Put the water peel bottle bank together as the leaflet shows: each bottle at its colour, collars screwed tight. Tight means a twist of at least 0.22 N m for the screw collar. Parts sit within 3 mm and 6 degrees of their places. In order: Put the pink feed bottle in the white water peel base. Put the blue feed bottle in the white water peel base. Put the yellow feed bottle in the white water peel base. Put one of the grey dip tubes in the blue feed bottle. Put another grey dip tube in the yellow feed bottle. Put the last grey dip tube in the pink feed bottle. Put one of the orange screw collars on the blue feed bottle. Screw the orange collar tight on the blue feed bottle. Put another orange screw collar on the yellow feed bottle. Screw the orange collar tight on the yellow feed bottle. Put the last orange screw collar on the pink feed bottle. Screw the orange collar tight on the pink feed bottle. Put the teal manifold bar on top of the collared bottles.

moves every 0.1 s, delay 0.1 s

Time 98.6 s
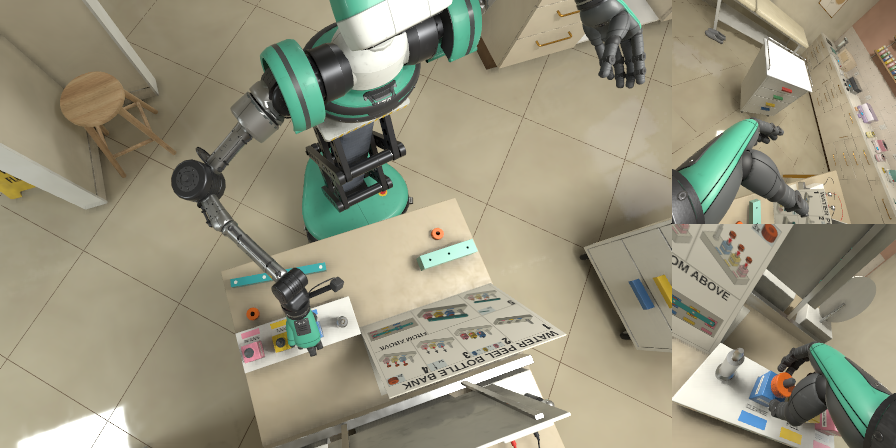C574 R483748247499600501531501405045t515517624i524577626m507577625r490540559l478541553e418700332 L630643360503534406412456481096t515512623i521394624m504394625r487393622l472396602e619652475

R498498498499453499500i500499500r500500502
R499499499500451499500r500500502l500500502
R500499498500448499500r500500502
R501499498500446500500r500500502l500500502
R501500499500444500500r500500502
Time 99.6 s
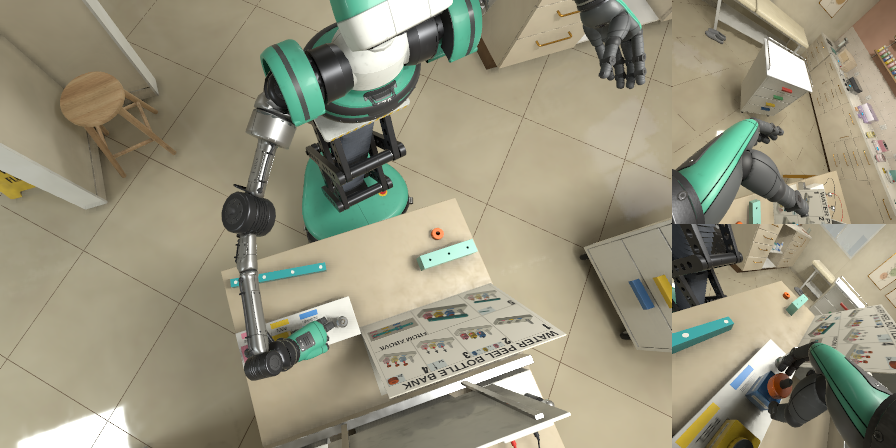C574 R483748246501600500586499551047t514516624i524577626m507578626r490540566l479539560e452700311 L630643360503535406412456481096t515512623i521394624m504394625r487393622l472396602e619651475

R498499501500501501500t500512500i500487500m500487500
R499501500500518501500t500512500i500494500m500492500e474508511
R500502500500539501500t500502500i500497499m500494499
R499502501500552500500t502507498i499494498m499496498l500500499
R499501502500556499500t504519495i498487497m499490496r500500497l500500497
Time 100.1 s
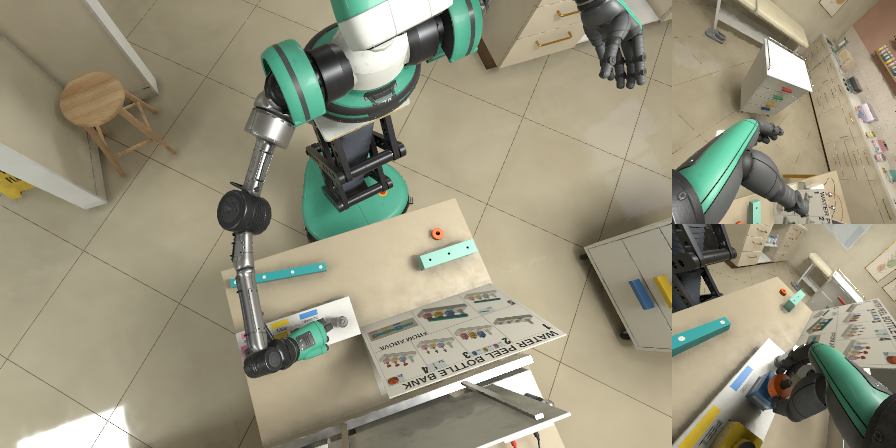C574 R483748246499600500594501534030t513523625i524569626m507568626r490540566l479539560e444702315 L631643360503535406412456481096t515512623i521394624m504394625r487393622l472396602e619652475

R499501501500556498500t505531489i498483495m499486494
R500501501500555499500t505532489m499485494r500500497l501500497
R500501501500552499500t505532489i497482495m499484494r500500497l501501498
R501501502500549499500i497482494l501501498
R501501502500548499500t505530490m500485495r500500497l500500498
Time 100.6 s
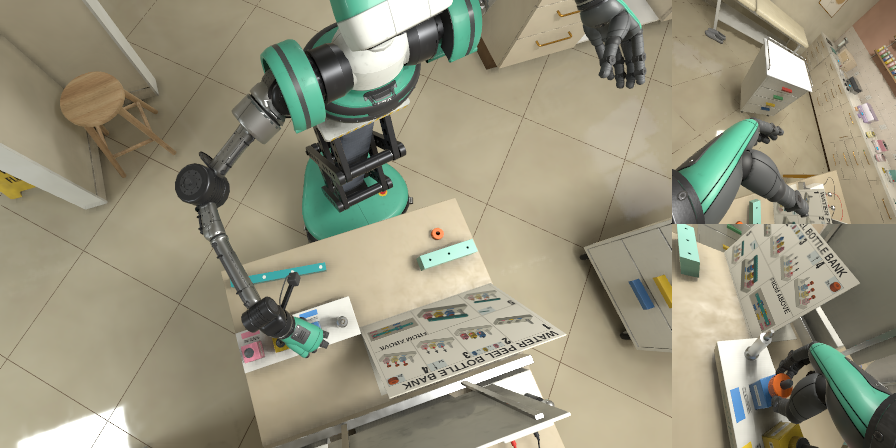C574 R483748246499600500577501436027t513524624i524567626m505566625r490540561l479540555e419698331 L630643360503535406412456481096t515512623i521394624m504394625r487393622l472396602e619652475

R501501501500549499500t505528491i498484495m500487495l500500498
R500502500500551500500t505526492i498485496m500488496r500501497l500500498
R500502500500553500500t505525492i498486496m500489496l500500498
R501501500500555501500t505524493r500501498l500501498
R501501500500556501500t505523493i497487496m500490496r499501498
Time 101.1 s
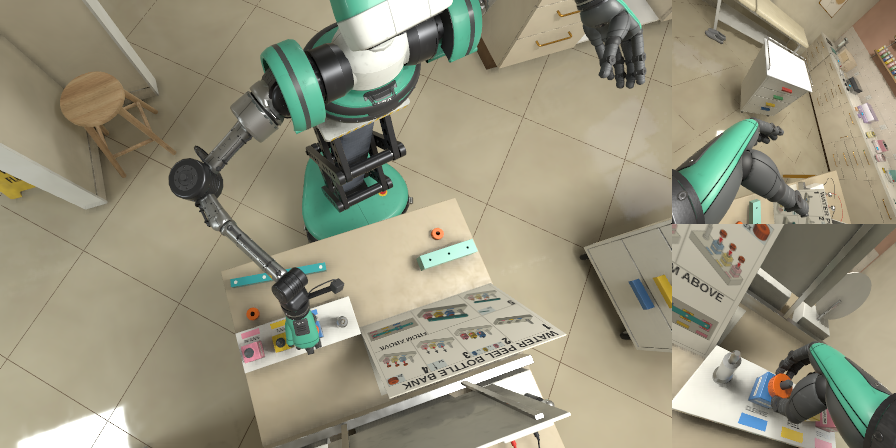C574 R483748246501600500508500400027t514524624i525566626m506566625r490541558l479540553e420700331 L630643360503535406412456481096t515512623i521394624m504394625r487393622l472396602e619652475

R501501500500553501500t503517496i498490498m500492498
R501501500500537501500t501506499i499497499m500497499r500500501l500499500
R501500501500515501500t499500500i501500500m500501500l500499501
R500500501501484500500t500499500i500501500e487490505
R499500501501459500500t500498500i500501500m500501500
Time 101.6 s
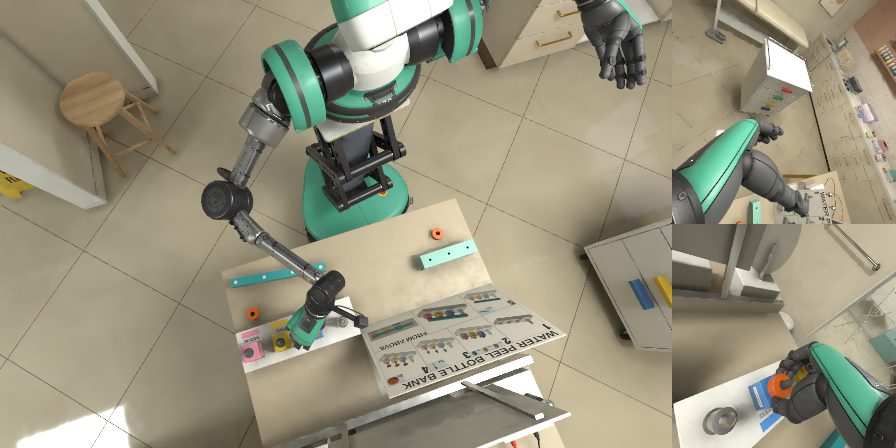C574 R483748246500600499442500419030t514523624i525568626m506568626r490541557l478540552e434710324 L631643360503535406412456481096t515512623i521394624m504394625r487393622l472396602e619652475

R499500501500446500500t500498500i500502500m500502500
R500500501499444500500t500495500i500506500m500506500r500499501l501500501
R501499501499446499500t500494500i499510499m500509500r500499504l500500502
R501498500499449499500t501496500i499509499r500499504l501499505
R500498499499451499500i499503500r500499503l500499504
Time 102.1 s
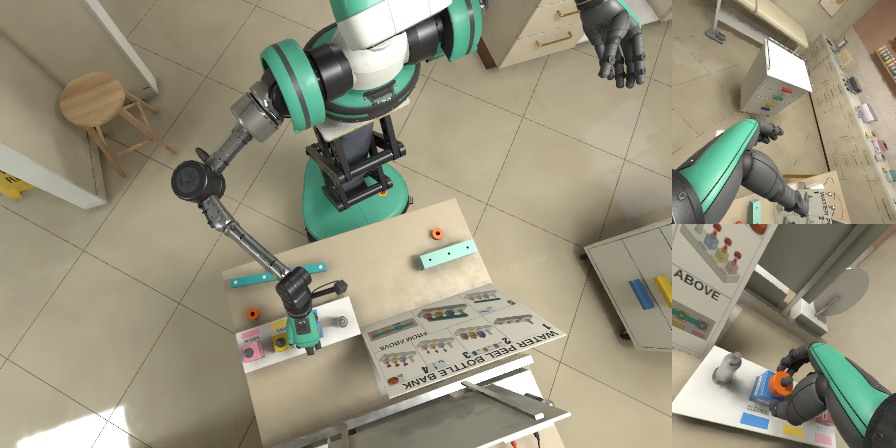C574 R483748247499600501522501402042t514518624i525575626m506574626r490540559l479540553e419699332 L630643360503534406412456481096t515512623i521394624m504394625r487393622l472396602e619652476

R499499498499452499500i500499500r500500502l500500503
R499499498500452499500r500500502l500500502
R499498498500450499500r500500502
R500499499500447499500i500499500r500500502l500500502
R501499499499445499500r500500502
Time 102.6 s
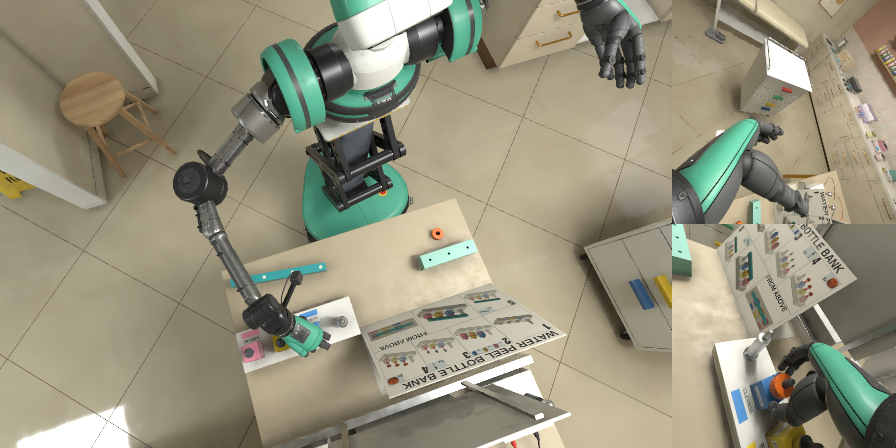C574 R482748246499600500588501453047t515516624i524578625m506578626r490540564l479539558e422701329 L630643360503535406412456481096t515512623i521394624m504394625r487393622l472396602e619652475

R501500499499444500500
R500500499500443501500
R501499499500449501500
R501497500500467501500
R500498501500486502500t500504500i500496500m500495500
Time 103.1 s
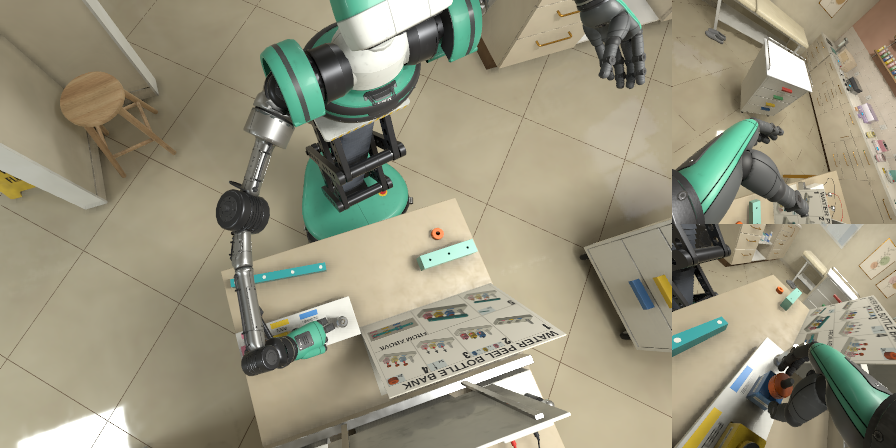C574 R483748246501600500589499545047t515516624i524577625m506578626r490540566l478540560e449701313 L630643360503535406412456481096t515512623i521394624m504394625r487393622l472396602e619651475

R498499501500498502500t500510500i500490500m500490500
R499500500500502501500t500512500i500488500m500487500
R499500500t500510500i500495500m500494500
Rt500501499
R500500500500501500500t502514496i499493498m500493497r500501499l501500499
